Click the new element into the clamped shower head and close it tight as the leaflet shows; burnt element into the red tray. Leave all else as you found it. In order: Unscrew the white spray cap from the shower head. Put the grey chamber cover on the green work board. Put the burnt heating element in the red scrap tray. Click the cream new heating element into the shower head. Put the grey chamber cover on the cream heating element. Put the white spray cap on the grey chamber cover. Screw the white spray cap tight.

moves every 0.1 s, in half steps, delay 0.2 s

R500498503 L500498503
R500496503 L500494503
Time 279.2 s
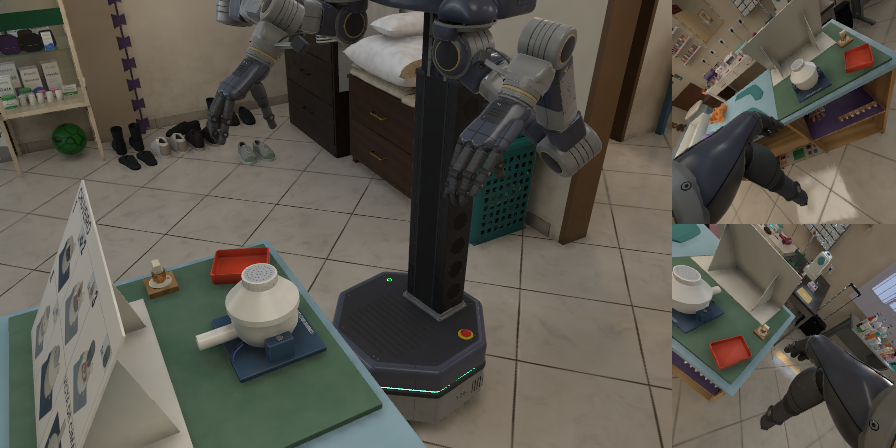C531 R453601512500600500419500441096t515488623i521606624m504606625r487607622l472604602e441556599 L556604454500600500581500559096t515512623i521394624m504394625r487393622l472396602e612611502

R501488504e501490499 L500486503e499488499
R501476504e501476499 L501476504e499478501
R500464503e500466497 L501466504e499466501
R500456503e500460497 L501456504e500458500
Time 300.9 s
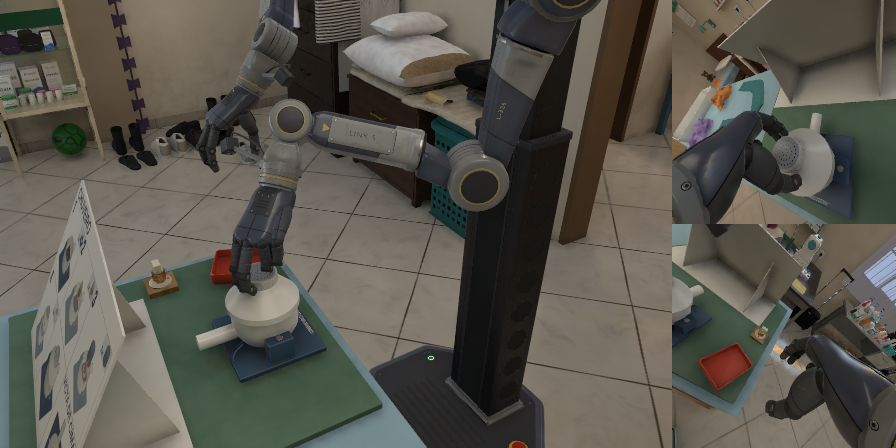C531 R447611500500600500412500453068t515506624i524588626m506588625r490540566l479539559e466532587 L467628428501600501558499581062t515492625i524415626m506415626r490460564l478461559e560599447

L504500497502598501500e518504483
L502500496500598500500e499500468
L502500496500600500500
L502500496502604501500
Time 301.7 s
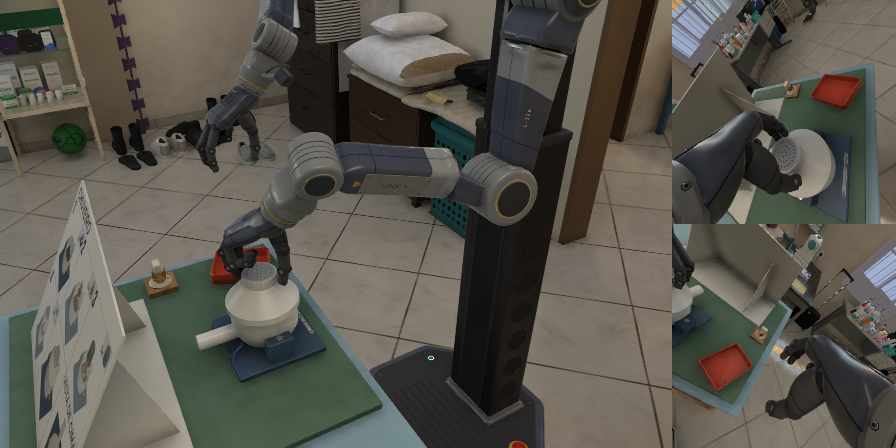C531 R447611500500600500412500453068t515506624i524588626m506588625r490540566l479539559e466532587 L467628428500600499582499443061t515491625i524415626m506415626r490460566l478461559e554597433

L504498497501606498500
L503496499501602498500
L503496499501590498500
L503496499503572499500
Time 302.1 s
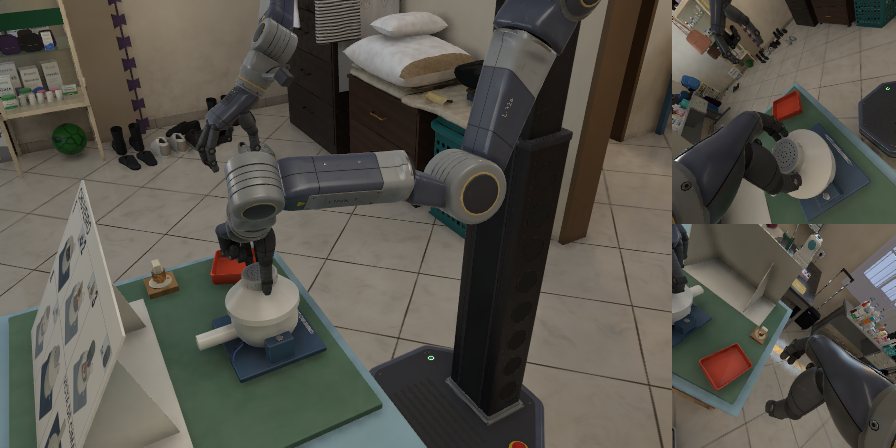C531 R447611500500600500412500453068t515506624i524588626m506588625r490540566l479539559e466532587 L467628428500600499516499401061t515491625i524415626m506415626r490460566l478461559e537585422

L503498499502542501500
L503498499500516500500
hold
hold
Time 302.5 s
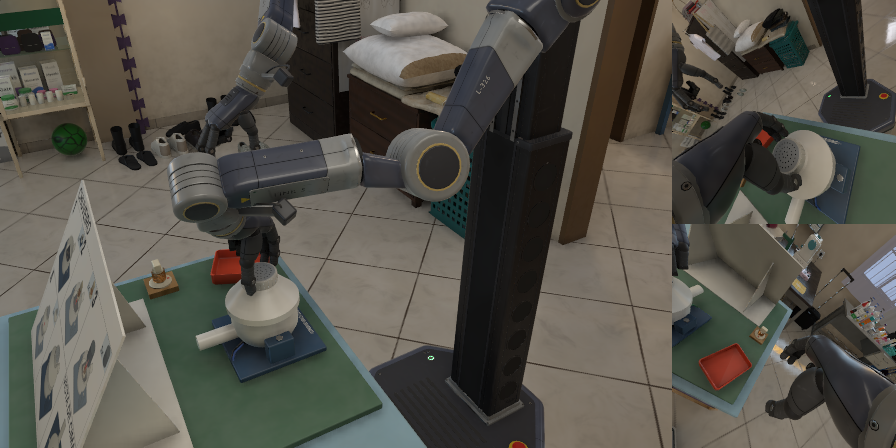C531 R447611500500600500412500453068t515506624i524588626m506588625r490540566l479539559e466532587 L467628428500600500472500404061t515491625i524415626m506415626r490460566l478461559e529578420

L503498499500496500500t500498500i500502500m500503500
L503500499t500490500i500510500m500511500
L503500499499496502500t500495500i500502500m500503499
L504498500499492502500t501481497i499508499m500509497r500500498l501500498
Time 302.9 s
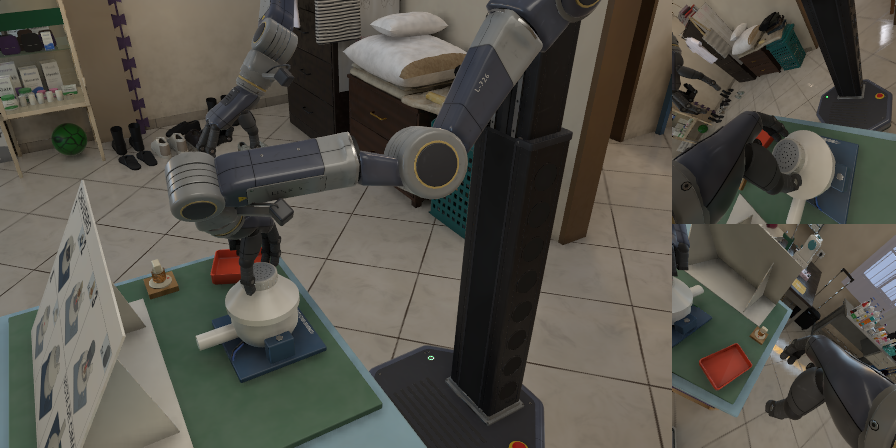C531 R447611500500600500412500453068t515506624i524588626m506588625r490540566l479539559e466532587 L467628428500600500473500404059t515490625i524416626m506417626r490460566l478461559e529578420

L504498500500484500500t502466492i499514498m499514495r500500497
L504498502500474500500t504457486i498520496m499520494l501500497
L504498502500452500500t504459487r500500497
L504498502500430500500t505456485i498522495m500523493r500500497l501500498
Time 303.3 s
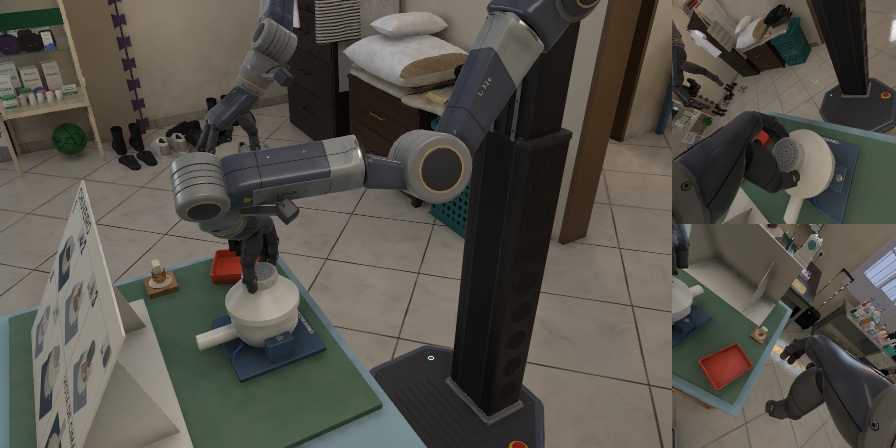C531 R447611500500600500412500453068t515506624i524588626m506588625r490540566l479539559e466532587 L467628428500600500481500402048t514485624i524422625m506421625r490460564l479461558e532581420

L503498504500412500500t504458486r500500497l500500498
L504498502502402501500t504462488i499519496m500520494r500500497l500500498
L504498502502398501500t503467491i498515497m500516496l500500498
L504500502500396500500t503473494i498512498m500514497r500499497l500499498
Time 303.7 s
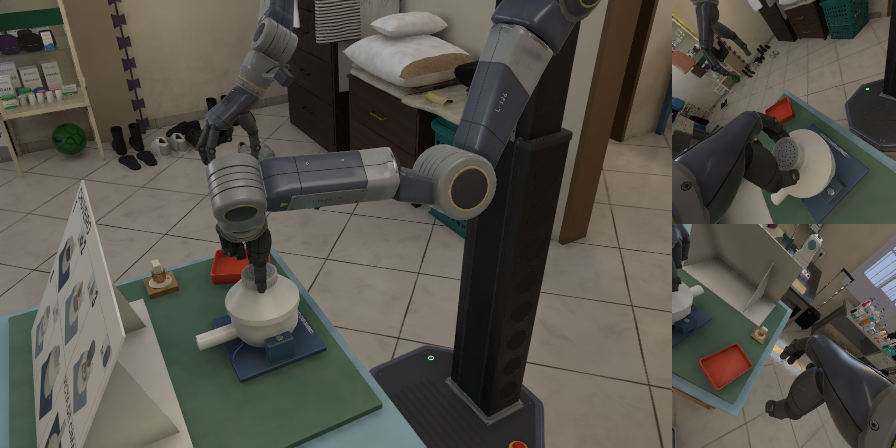C531 R447611500500600500412500453068t515506624i524588626m506588625r490540566l479539559e466532587 L467628428500600499537499407047t514485625i524423625m506422625r490460561l479461555e546592427

L504500502500394500500t503477496i498510499m500512498l500499498
L503500499499394502500t503480496i499509499m500511498
L503500499499398502500t503481497m500510498r499499499l500499499
L504500500500400500500t503479496i499511498m500513497l500499499
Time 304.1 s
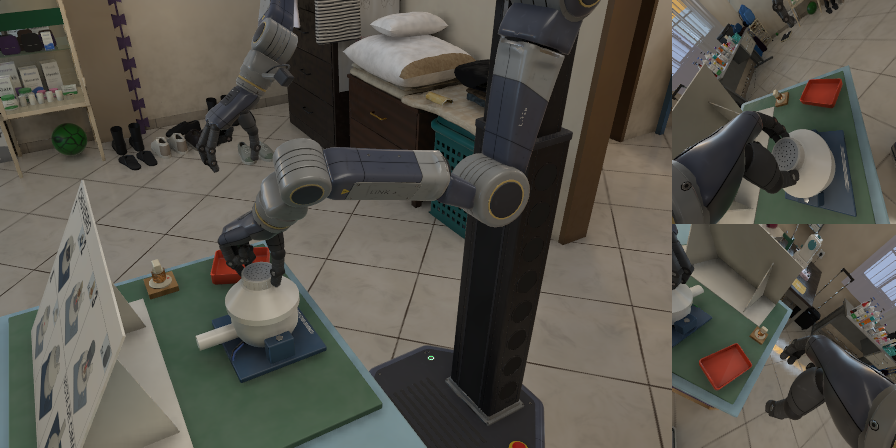C531 R447611500500600500412500453068t515506624i524588626m506588625r490540566l479539559e466532587 L467628428501600500592499461048t514485624i524421625m506421625r490459557l479460552e561599439

L504498500500400500500t503472494i498515498m499516496r500499499e514504530
L504500500500400500500t504466491i498518497m499519495r500499499e493500530
L504500500498398499500t503465490m499520494
L504498500498396499500t503466490r500499499
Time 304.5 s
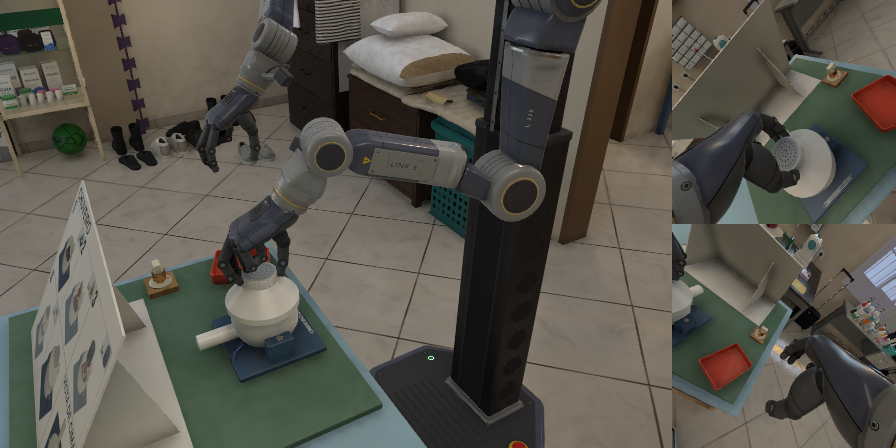C531 R447611500500600500412500453068t515506624i524588626m506588625r490540566l479539559e466532587 L467628428500600501594500535048t516484624i524421626m506421625r490458557l478459551e565601446

L504498500498396499500t502467491m500519495
L503498499500396500500t501468491m500518495
L504498497500396500500t500470492i498517497
L505496498501396498500t500472493i498515497m500516496
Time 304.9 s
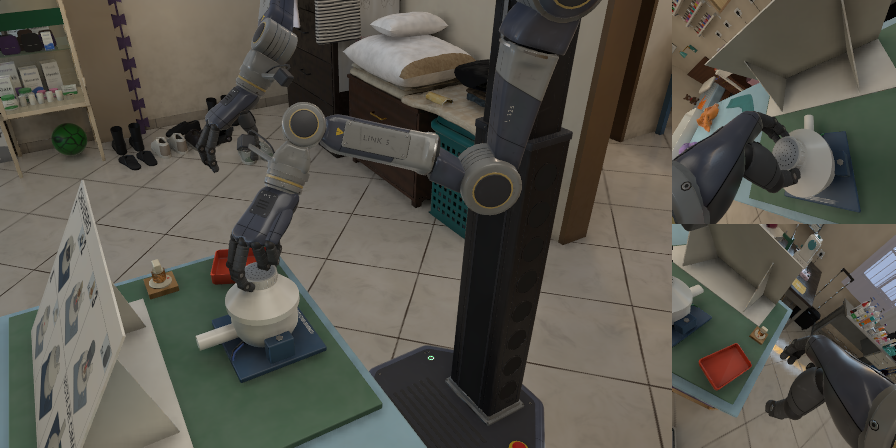C531 R447611500500600500412500453068t515506624i524588626m506588625r490540566l479539559e466532587 L467628428500600500541500591047t517484625i524421626m506421625r490457556l478459551e552598448

L505496498501396498500t500474494i498514498m500515497
L505496498500396500500t499475495i499513498m500514497
L506494501500410500500t499476495m500513497
L506494501500428500500i499512498e439450517
